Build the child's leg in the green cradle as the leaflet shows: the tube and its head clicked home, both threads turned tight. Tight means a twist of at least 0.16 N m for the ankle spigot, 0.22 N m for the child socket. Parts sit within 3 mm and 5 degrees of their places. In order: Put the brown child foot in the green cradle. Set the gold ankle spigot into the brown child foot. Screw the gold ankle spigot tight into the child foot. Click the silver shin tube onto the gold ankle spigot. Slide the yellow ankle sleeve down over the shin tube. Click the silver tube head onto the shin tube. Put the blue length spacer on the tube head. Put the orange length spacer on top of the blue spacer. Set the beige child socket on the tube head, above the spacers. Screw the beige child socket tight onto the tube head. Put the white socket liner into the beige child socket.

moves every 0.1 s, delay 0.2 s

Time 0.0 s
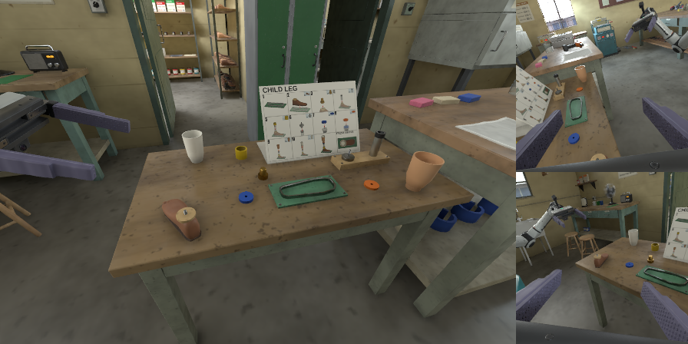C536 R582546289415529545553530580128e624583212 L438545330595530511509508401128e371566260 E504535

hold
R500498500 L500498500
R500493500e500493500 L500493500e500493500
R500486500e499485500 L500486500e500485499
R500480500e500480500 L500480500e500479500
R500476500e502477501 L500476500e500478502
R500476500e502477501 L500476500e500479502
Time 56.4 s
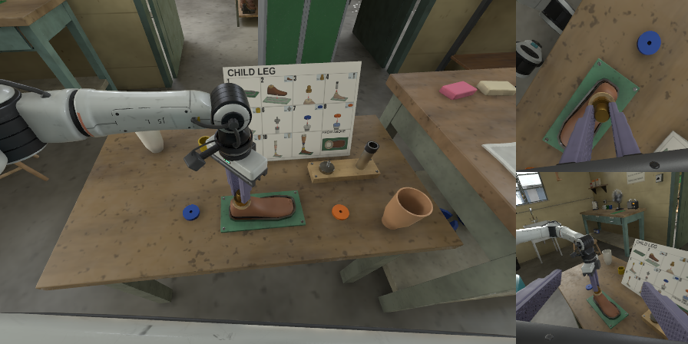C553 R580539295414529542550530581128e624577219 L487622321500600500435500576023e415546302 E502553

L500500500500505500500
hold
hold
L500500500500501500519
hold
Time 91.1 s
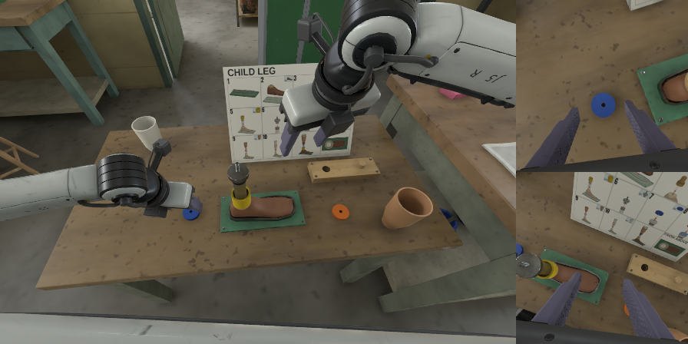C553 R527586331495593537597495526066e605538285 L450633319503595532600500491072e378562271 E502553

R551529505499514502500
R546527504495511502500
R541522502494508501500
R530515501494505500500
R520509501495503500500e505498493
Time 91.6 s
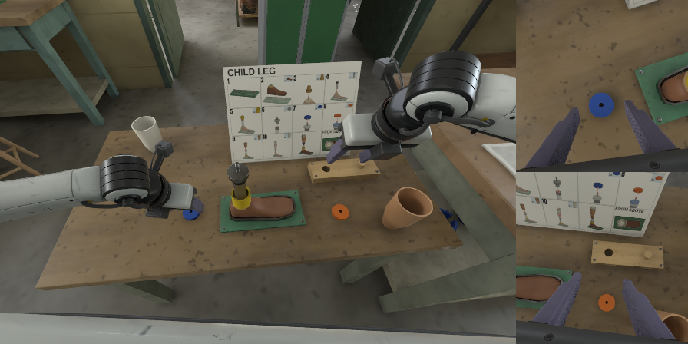C553 R557602334500593537600500499066e620544269 L450633319503595532600500491072e378562271 E502553

R509504501e503495497
Re501499499
hold
hold
hold
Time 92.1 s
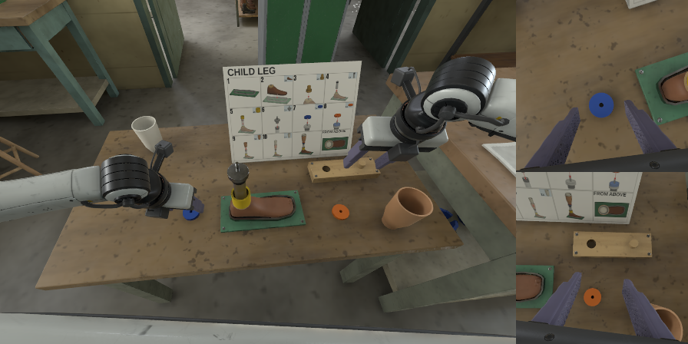C553 R562605334501594533600500497066e622544267 L450633319503595532600500491072e378562271 E502553

R500500500
L500503501
L500510503500502500500
L500517505500503500500
L500522507501503500500
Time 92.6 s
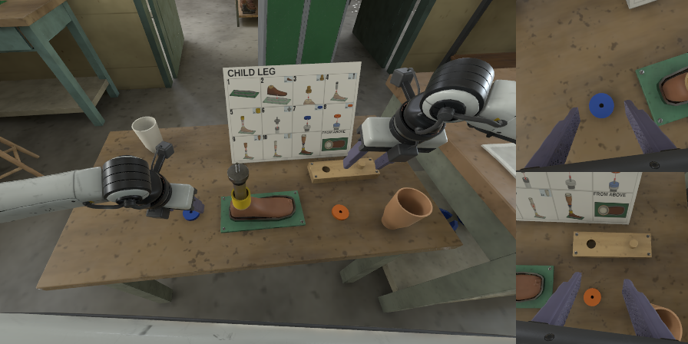C553 R562605334501594533600500497066e622544267 L450636320503595532600500490072e378562271 E502553

L500521507501502500500
L499517505
L500510503
L500504501
hold
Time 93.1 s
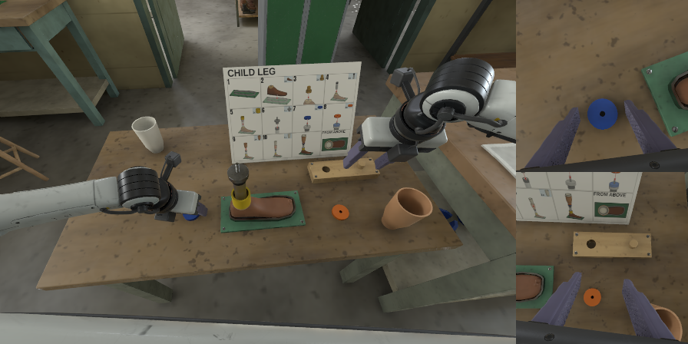C553 R562605334501594533600500497066e622544267 L450645323504595532599500487072e380566271 E502553

hold
L500500500500501500460
L500500500500501500460
L500500500500500500460
hold
L501500500500500500460
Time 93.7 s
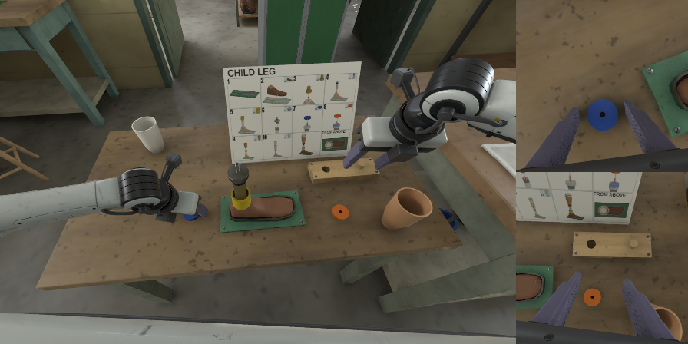C553 R562605334501594533600500497066e622544267 L449645323504594532599500487064e380566270 E502553

L500500500500500500460
L500500500500500500490
L500500500500500500490
L500500500500500500490
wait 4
L500489500
L501476500500501500500
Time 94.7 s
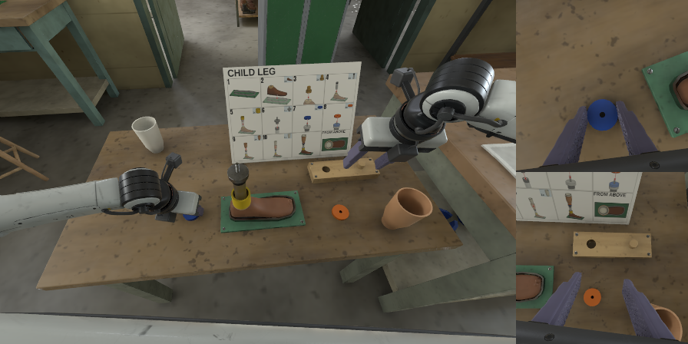C553 R562605334501594533600500497066e622544267 L449645323504594532599500487047e380566270 E502553

L505462499499503500500
L510450498499506500500
L515444497500508501500e501479514
L519442495500509501500
L522442492499510500500
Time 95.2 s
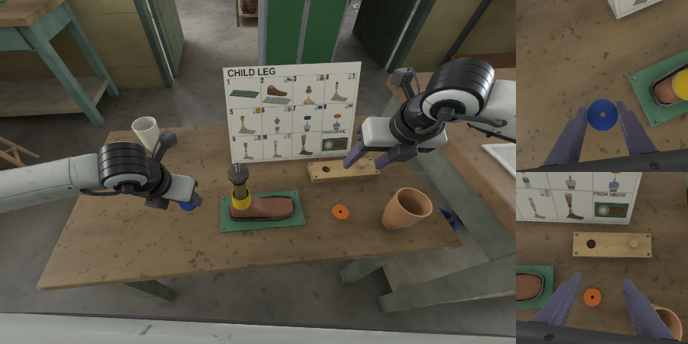C553 R562605334501594533600500497066e622544267 L454623322507594532598500479047e379558274 E502553

L525443491499511500500
L530445490500511500500
L535450490500510500500
L540461493500508500500e533481531
L541472497500506500500
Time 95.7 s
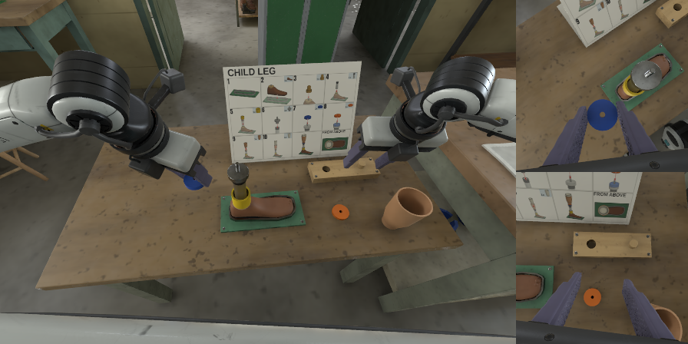C553 R562604334501594533600500497066e622544267 L469591317513595530591500459047e388547287 E502553

L534485500500504500500
L524495501500502499500
L512499501
hold
hold
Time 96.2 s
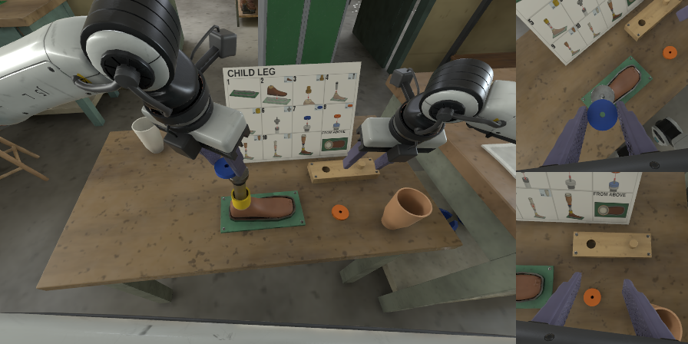C553 R562605334501594533600500497066e622544267 L485584316515595529589500453047e403543298 E502553

hold
L504502509
L508504516
L508506515
L506507510
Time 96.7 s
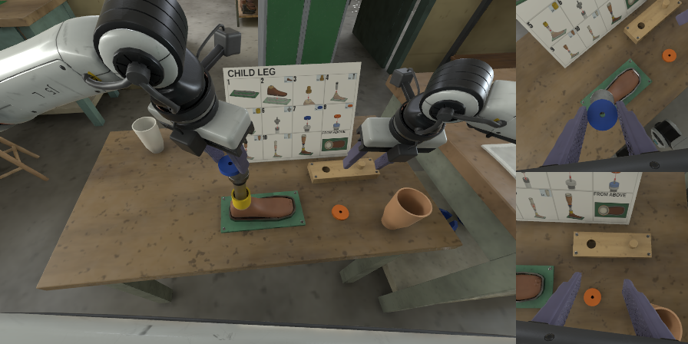C553 R562605334501594533600500497066e622544267 L486585320515595529588500453047e405543298 E502553

L503508505
L501509502
L500512500
L500515500
L500514500
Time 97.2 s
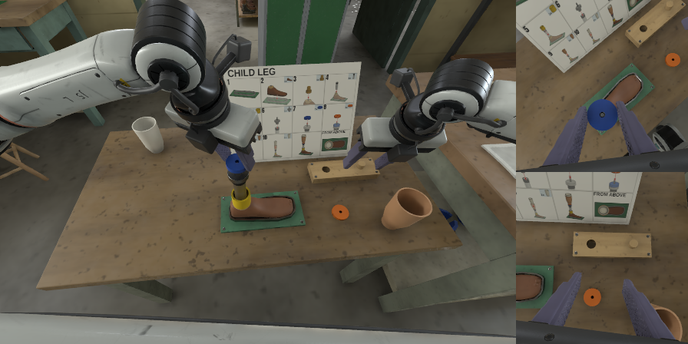C553 R562605334501594533600500497066e622544267 L488591323515595529589500453047e406546298 E502553

L500511500
L500506500
hold
hold
L500501500500500500520
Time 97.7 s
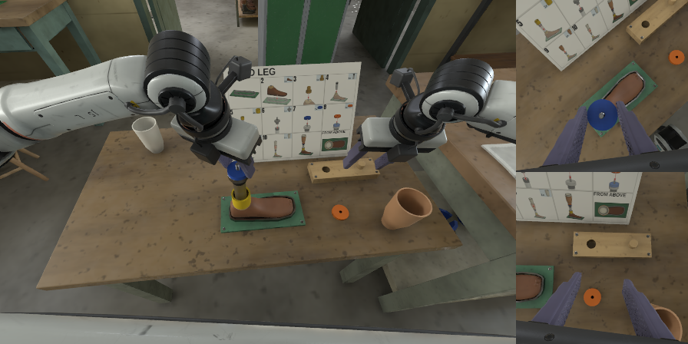C553 R562605334501594533600500497066e622544267 L488595323515594529589500453047e405548298 E502553

hold
hold
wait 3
R500505497500500500506 L499495498
R499513493 L497486496
R498525487500498500500 L492480496500499500500
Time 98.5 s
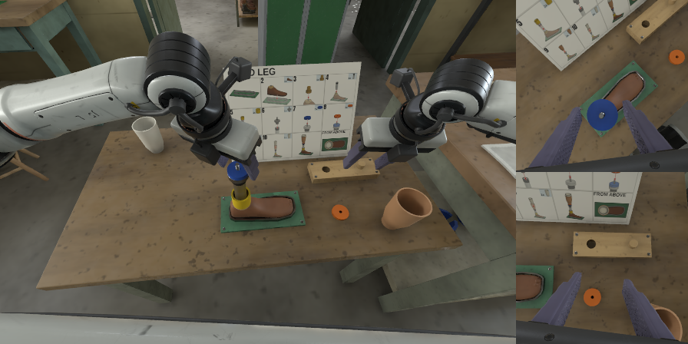C553 R562605334501594533600500497066e622545267 L488595322515595529589500453067e405548298 E502553

R496538481500497500500 L483479499500497500500
R495544478500496501500 L470483504500494500500
R496544477499496501500 L457490511499491500500
R497537481500497500500 L448497517499489500500
R497526487500498500500 L445504521500487501500
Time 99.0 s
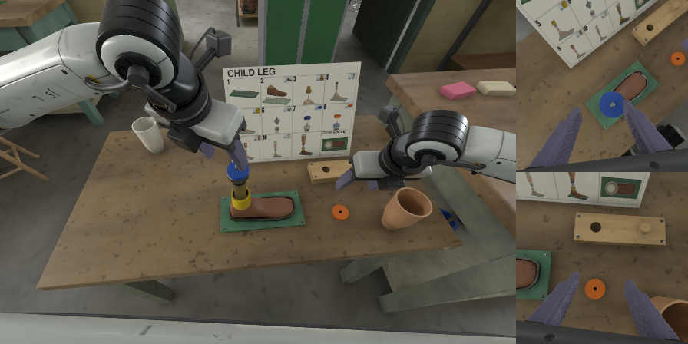C553 R560624325499595532600500502072e624552261 L477585323513594530591500460067e395544293 E502553

R498515492e500504499 L446509523500485501500
R500506497e500499501 L447513525500484501500
L448516526501483501500
L449519526501483500500
R500500500 L451522527501484500500
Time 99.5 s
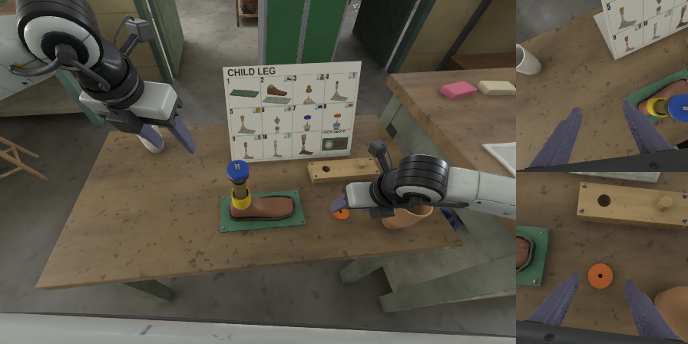C553 R560633319498595532600500504072e624554260 L448589335504595532599500486067e379545279 E502553

L452524528502486501500e490503486
L456523526502488501500e492501489
L460519523502490500500
L468514519501493500500
L477509513501496500500
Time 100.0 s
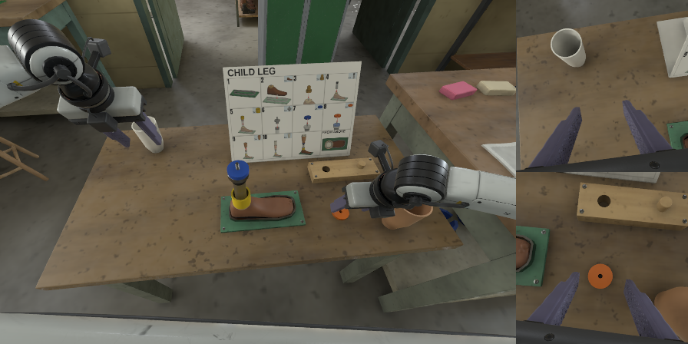C553 R560633319498595532600501504072e624554260 L421601350495594534599500513067e374547272 E502553

L487505507501498500500
hold
hold
hold
L500500500
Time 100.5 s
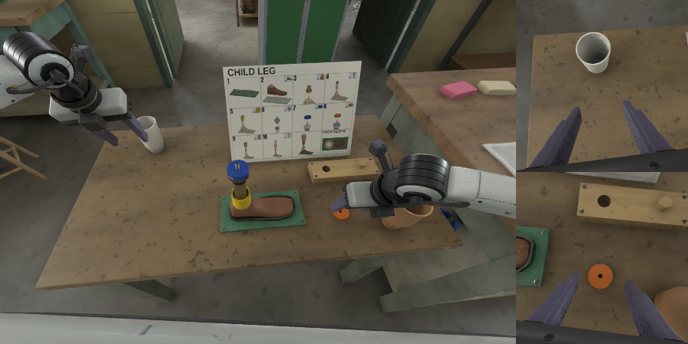C553 R560633319498595532600501504072e624554260 L412604355494594534598500519067e373547270 E502553

R500501500
R500507502
R499513505
R498520507
R498524507
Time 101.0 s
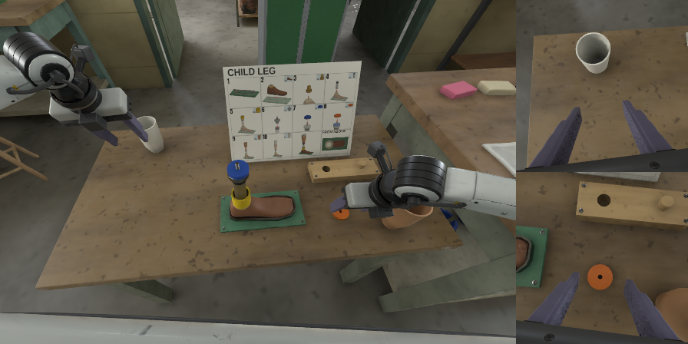C553 R559637321498595532600501504072e623555261 L412604355494594534598500519067e373547270 E502553

R499519506501499499500
R500513505
R500506503
hold
hold
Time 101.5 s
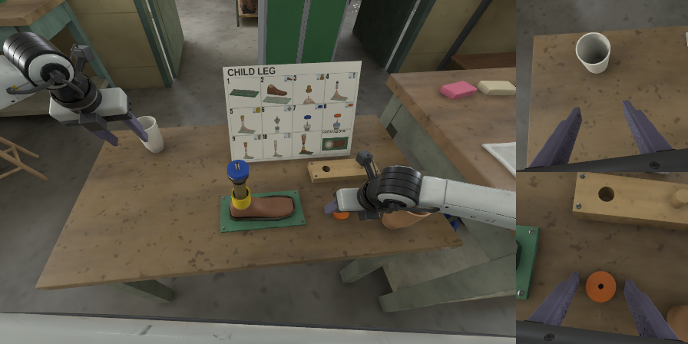C553 R559645323499595533600500505072e621559263 L412604355494594534598500519067e373547270 E502553

R500500500500500500460
R500500500500500500460
R500500500500500500460
hold
R500500500500500500460
R500500500500500500460
R500500500500500500490
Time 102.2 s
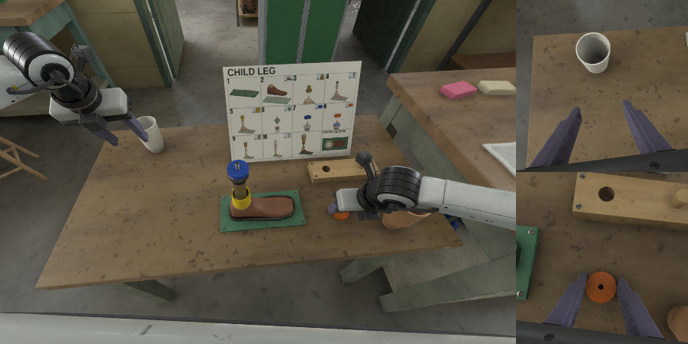C553 R559645323499595533600500505044e621559263 L412604355494594534598500519067e373547270 E502553

R500500500500500500490
R500500500500500500490
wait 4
R499491500
R497480499500499500500
R489469498499497500500e501487505
R479462498499495500500e497486512
R468459496500492500500e491488518
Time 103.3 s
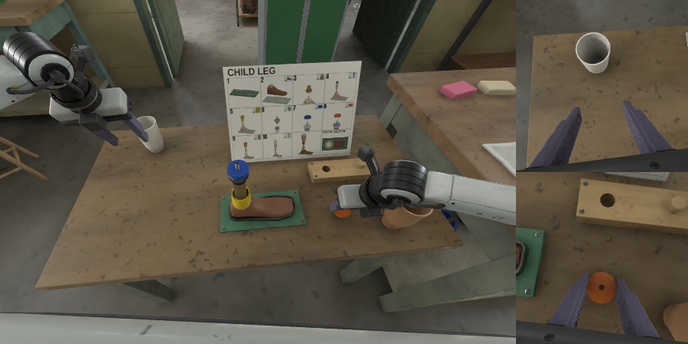C553 R555635323498595532600500508043e621557264 L412604355494594535598500519067e373548270 E502553

R461460494499490500500
R458460494499489500500
R457462493499488500500
R456462493500487500500
R456461493500487500500
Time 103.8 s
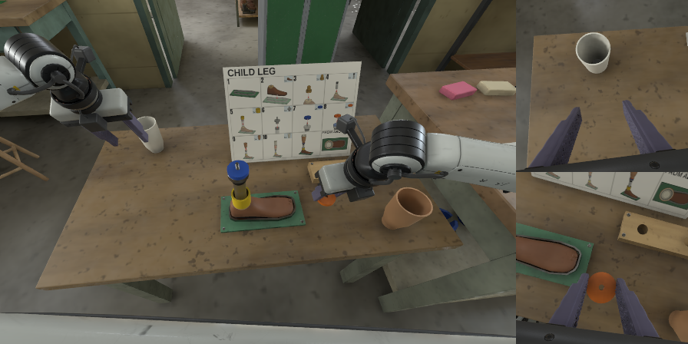C553 R533612319491595530596500528043e613551277 L412605355494594534598500519067e373548270 E502553

R457461494500487500500e473482526
R457461494500487501500e470479524
R455462495500488501500e467479523
R455466496500490500500
R456473498500492500500
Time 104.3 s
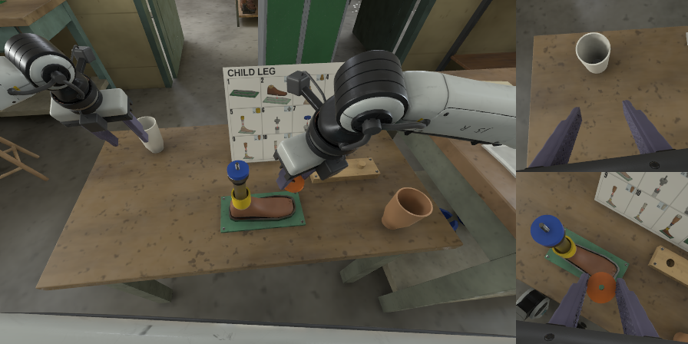C553 R509591316484595528586500551043e596540291 L412604355493594534598500519067e373548270 E502553

R459482499501493501500
R469490500501495501500
R480496501
R490499500500499501500
R497500500
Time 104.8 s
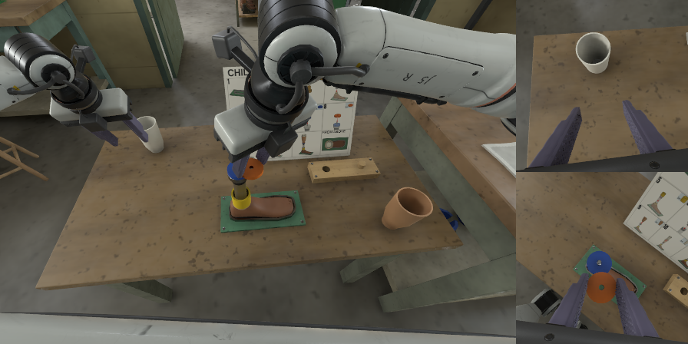C553 R491583316482595527581499558043e578535298 L412604355494594534598500519067e373548270 E502553

hold
hold
R496501505
R492502511
R490502514
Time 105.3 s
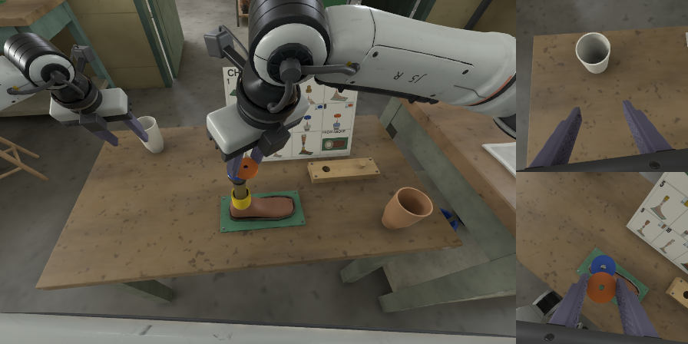C553 R490584317481595526581500559043e577535299 L412604355494594535598500519067e373548271 E502553

R490502515
R493504511
R496506505
R498507502
R500507501
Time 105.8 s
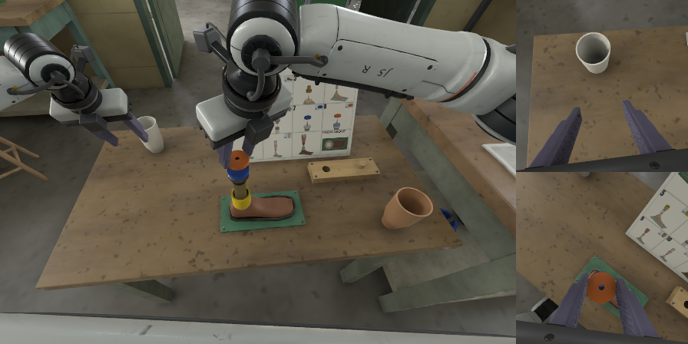C553 R486586323481595526581500559043e573536300 L412604355494594534598500519067e373548270 E502553

R500508500
R500509500
R500509500
R500508499
R500505499
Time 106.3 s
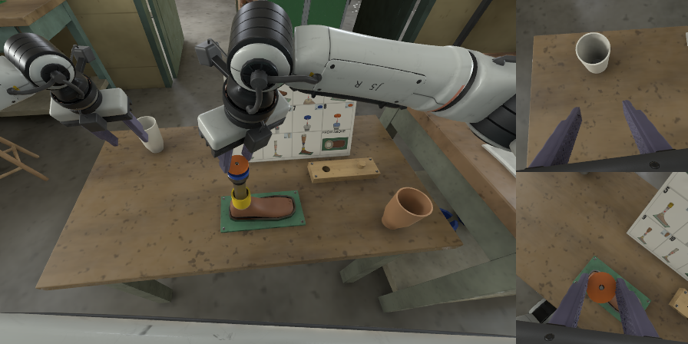C553 R486591323481595526581500559043e573538300 L412604355494594534598500519067e373548270 E502553

hold
hold
R500501500500500500523
hold
hold
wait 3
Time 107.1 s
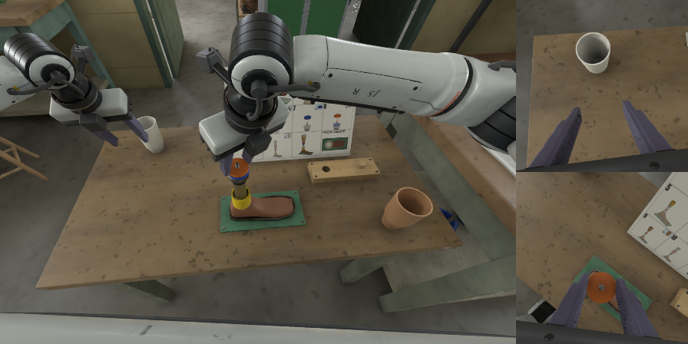C553 R486592323481595527581500559066e573539300 L412604355494594534598500519067e373548270 E502553

R501494499500500500540
R504486497
R513484494501499499500
R526489493502497498500
R541496493503495497500
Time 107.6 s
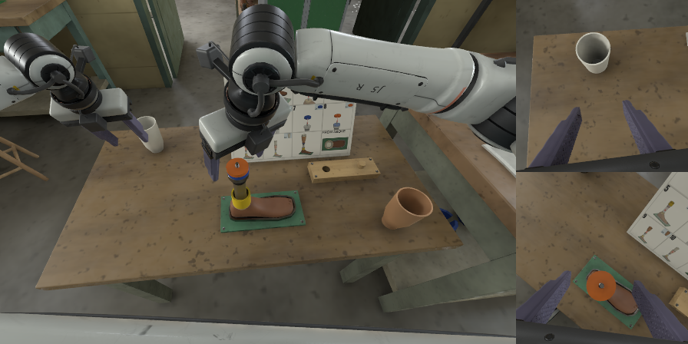C553 R488588322481594527581499559106e575537299 L412604355494594534598500519067e373548270 E502553

R554502493503493496500
R560508493503491494500
R562511494502489492500
R563514495501488490500
R563516496501488489500
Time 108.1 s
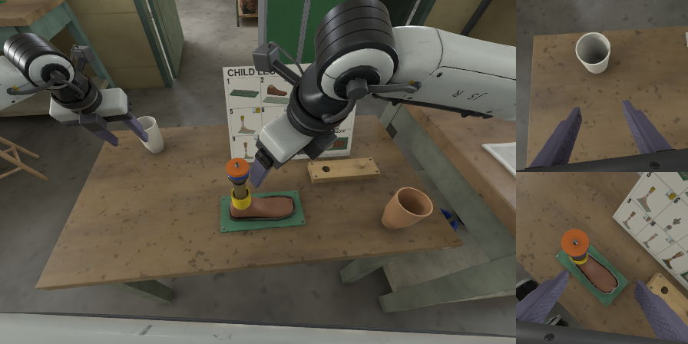C553 R518589317486594531570488570106e601537288 L412604355494594535598500519067e373548270 E502553

R563517496501487488500
R562518497500487488500e537500460
R561519499499487489500e530499460
R561519500499488489500
R562520499498488489500
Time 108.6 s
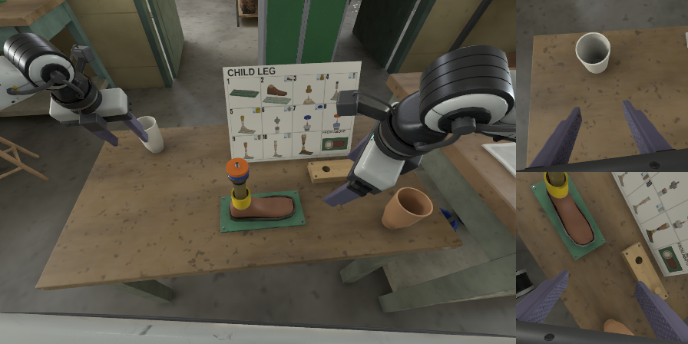C553 R553598316498595530547475585106e623539266 L412604355494594534598500519067e373547270 E502553

R561520499497489490500
R558519499496490492500
R553517499496492494500
R543514498497494496500
R530509498498496498500
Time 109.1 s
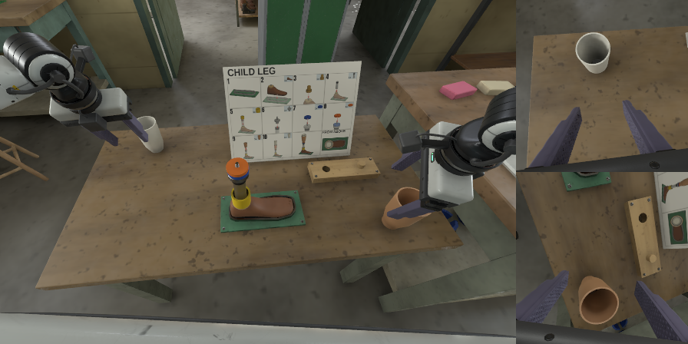C553 R583608315507596525526474593106e633540245 L412604355494594535598500519067e373547270 E502553

R517505499
R507502500500500499500
hold
hold
hold
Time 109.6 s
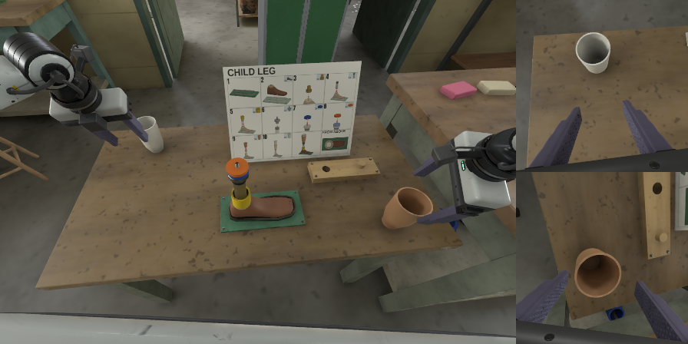C553 R594612315509597523521475595106e634540240 L412604355494594534598500519067e373547270 E502553

hold
R499506500495500502500
R498513500489500504500
R498520500485500505500
R498524500485500506500
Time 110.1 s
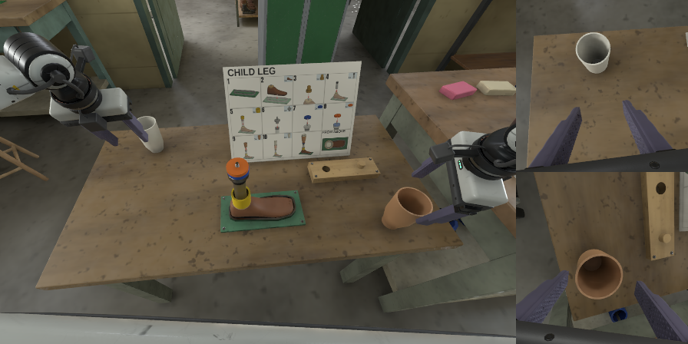C553 R594616315505599512521487597106e633540243 L412604355494594535598500519067e373547270 E502553

R499521500490500504500e494503517
R499515500
R500507500500500500500
hold
hold
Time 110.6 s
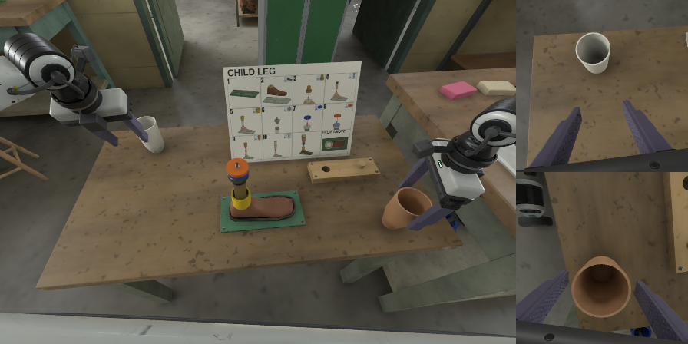C553 R593624315500600500522500598106e630543251 L412605355494594535598500519067e373548270 E502553

R500500500500500500471
hold
hold
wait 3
R500500500500500500496
hold
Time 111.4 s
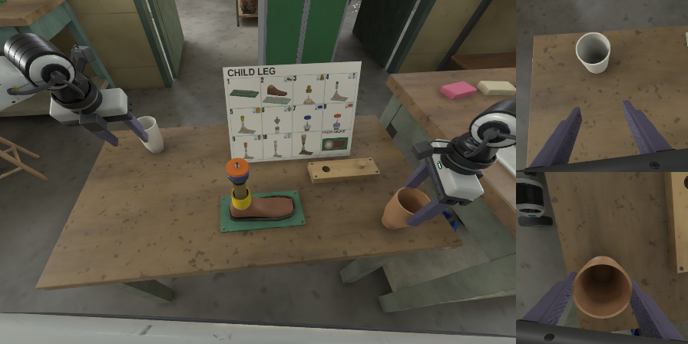C553 R593624315500600500522500598080e631543251 L412605355494594534598500519067e373548270 E502553

hold
R499490501502499500500
R497479502504496499500
R487468504507489497500
R475462506511482495500
R463461509513476494500
R454464510513471494500
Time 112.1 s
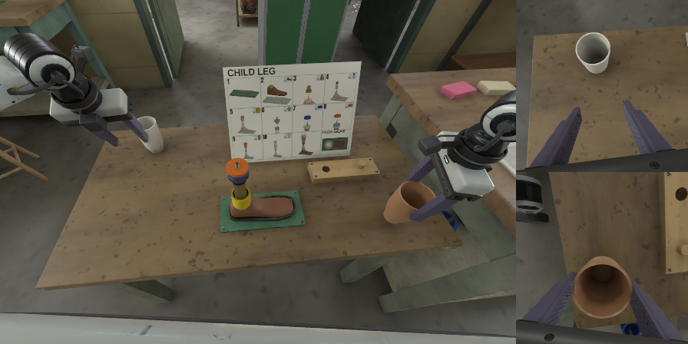C553 R587611316504599512505488599080e631540249 L412605355494594534598500519067e373548270 E502553

R450467510511468494500
R448468510509465494500e487490529
R448469508504463493500e482486533 Le500499500
R449470507501462493500e477484536
R450471507500462493500
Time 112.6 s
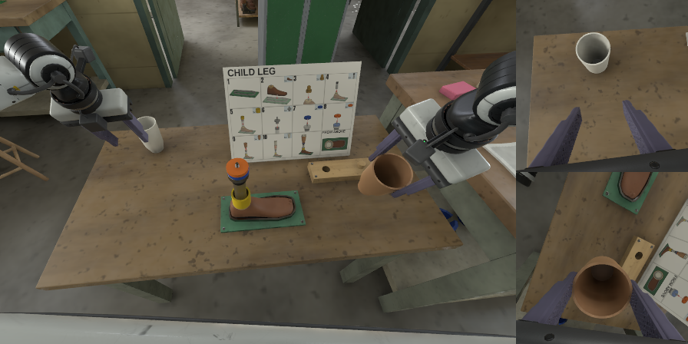C553 R563594321502595532450473582080e625535264 L412605355493594534598500519067e373547271 E502553

R451471506501462492500
R452470506502461492500
R452470506502461492500
R451470507502462493500
R450470506502462492500
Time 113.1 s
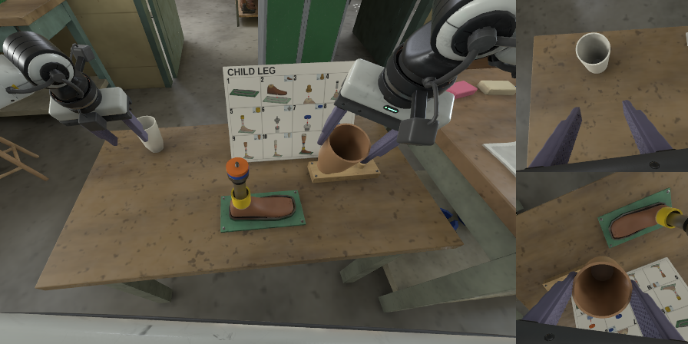C553 R535577325494595531404485525080e608525282 L412604355493594535598500519067e373547271 E502553

R448471505500462492500
R447474503497464492500
R445480502494466491500
R445486501491469490500
R449495500490474491500
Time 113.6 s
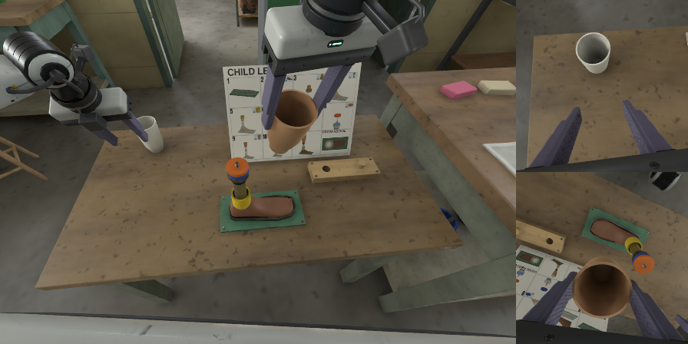C553 R506562327489597521411500455080e579516295 L412604355493594534598500519067e373547271 E502553

R455502499491480493500
R467506499494487495500
R479506500496492497500
R491503500
R498501500
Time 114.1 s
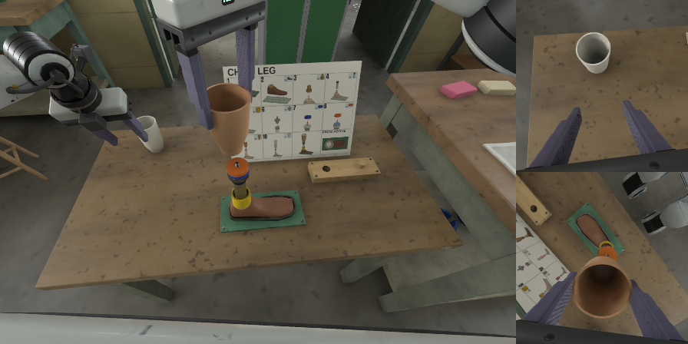C553 R482561326500600500436500423080e548514297 L412604355493594534598500519067e374547271 E502553

hold
R500500501500500500500
hold
hold
R505501496
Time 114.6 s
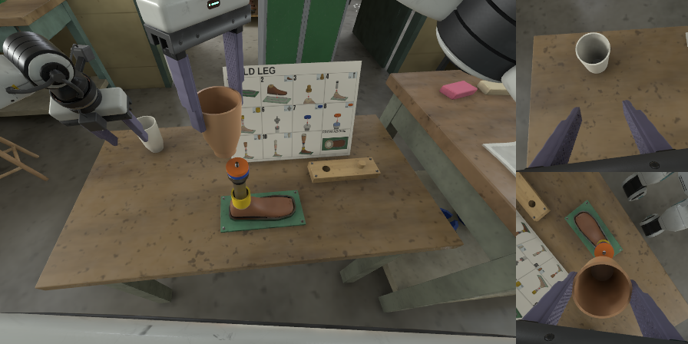C553 R481562326500600500437500423080e547514297 L412604355494594534598500519067e373547270 E502553

R510502492
R513502490
R513503489
R509505492
R504506496
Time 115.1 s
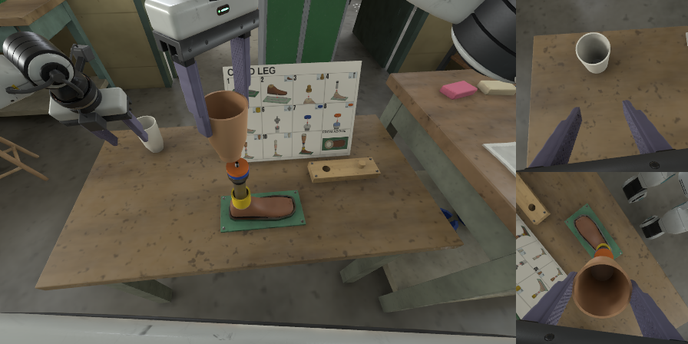C553 R485563323500600501437500423080e555515298 L412604355494594534598500519067e373547270 E502553

R502509499
R500510500
R500506500
hold
hold
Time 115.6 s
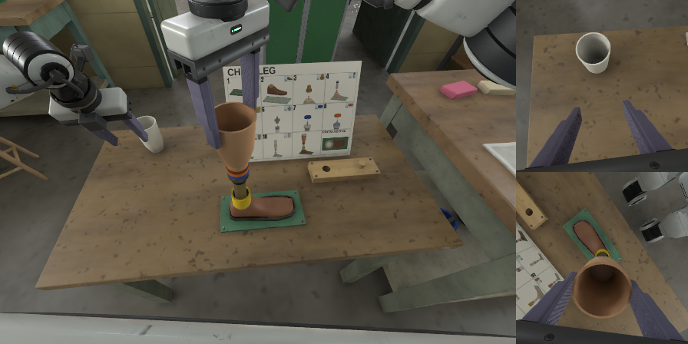C553 R487567321500600500437500423080e557518299 L412604355494594534598500519067e373547270 E502553

hold
hold
R500500500500521500500
R500501500500543500500
R500501500500550500500e503493498
R500501500500550500500
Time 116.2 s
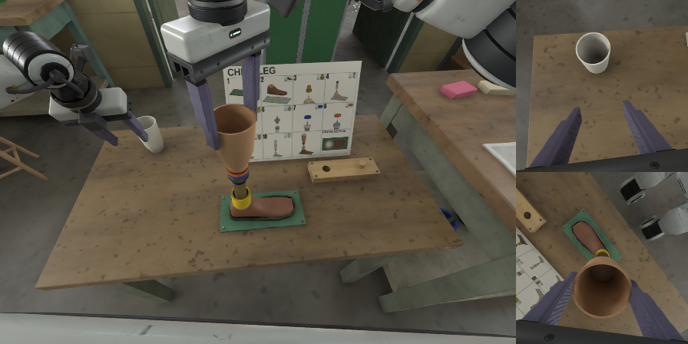C553 R487567321500600500421500439080e557517299 L412604355494594535598500519067e373547271 E502553

R500500500500550500500
R500500500500550500500
R500500500500551501500
R500500500500551501500
R499500500500550500500
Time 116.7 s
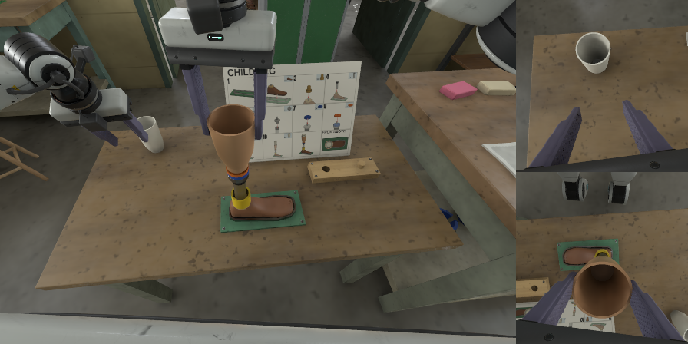C553 R487567321500600500405500531080e557514298 L412604355494594534598500519067e373547270 E502553

R499500500500550500500
R499500500500550500500
R500500500500550500500e501491497
R499500500500550500500
R499500500500550500500
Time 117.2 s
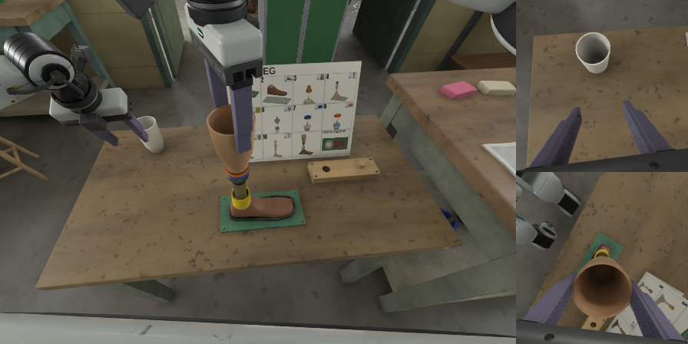C553 R487567321500600500472500596080e557510296 L412604355494594534598500519067e373547270 E502553

R499500500500550500500
R500500500500550500500
R500500500500550500500
R500500501500551500500
R499500501500551500500e498489495
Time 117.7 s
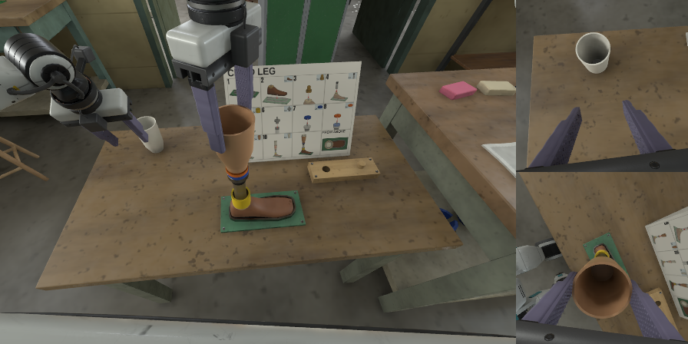C553 R487568321500600500570500571080e557506295 L412604355494594534598500519067e373547270 E502553

R499500501500550500500
R500500500500550500500
R500500500500550500500
R500500500500550500500
R500500500500550500500
